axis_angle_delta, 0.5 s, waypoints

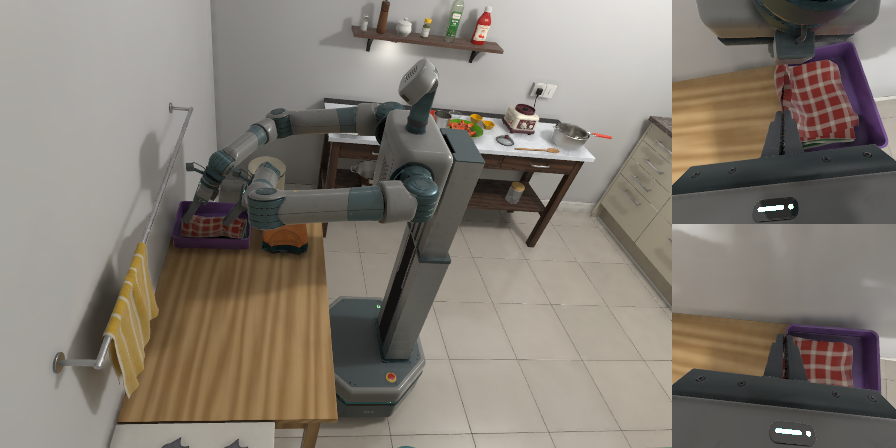R 795 -26 147, 49 17 -86, 2 -98 -18, 5. L 651 -24 146, 54 2 -84, 1 -100 -2, 3. Base. Camera 486 1224 1238, -14 -75 -65, -99 7 13

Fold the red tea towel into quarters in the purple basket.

right position: 0.1 -4.0 -2.1; rotation: 0.76 0.65 0.07 6.0; gripper: 0.7
left position: 0.1 -3.7 -2.8; rotation: 0.81 0.59 0.03 6.9; gripper: 0.4
base: 0.0 0.0 0.0
